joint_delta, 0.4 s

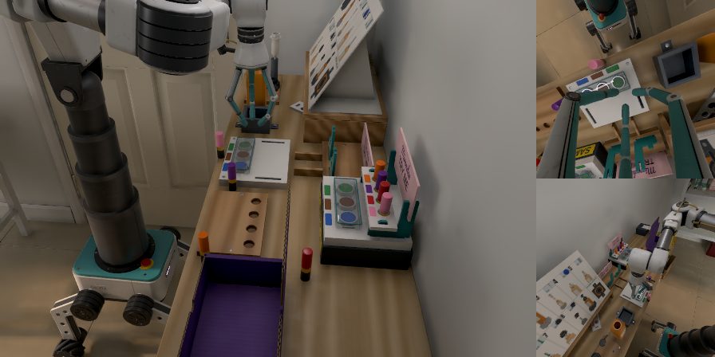R joints 86 29 -99 124 80 -85 58, 440 -9 936, 1 -3 -100, 78 62 -1, 29, tips 0 -21 200, 18 11 200, -18 10 200. Torso joints 417. Base. Camera 572 -964 1486, -8 79 -61, 99 10 1

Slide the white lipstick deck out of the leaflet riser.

R520438501454524493315501t500500500i500500500m500500500 B500500500
